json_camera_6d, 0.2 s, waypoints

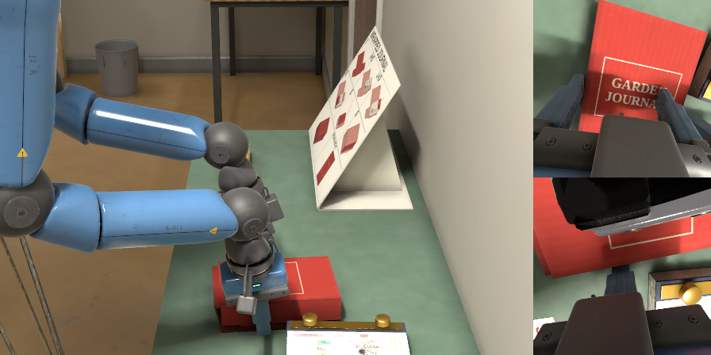R -6 228 1349, 13 79 60, 98 -17 2, 0. L 12 145 1438, 35 88 33, 12 31 -94, 94. Base. Camera 792, -1 -91 -42
{"right": {"position": [-0.006, 0.228, 1.349], "rotation": [-0.124, -0.588, 0.799, 0.984, -0.174, 0.024], "gripper": 0.000}, "left": {"position": [0.012, 0.145, 1.438], "rotation": [0.930, -0.367, -0.005, 0.118, 0.312, -0.943], "gripper": 0.094}, "base": [0.000, 0.000, 0.000]}

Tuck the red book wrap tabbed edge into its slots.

{"right": {"position": [-0.004, 0.225, 1.349], "rotation": [-0.124, -0.598, 0.792, 0.985, -0.173, 0.024], "gripper": 0.001}, "left": {"position": [0.012, 0.152, 1.439], "rotation": [0.932, -0.363, -0.003, 0.128, 0.337, -0.933], "gripper": 0.094}, "base": [0.000, 0.000, 0.001]}
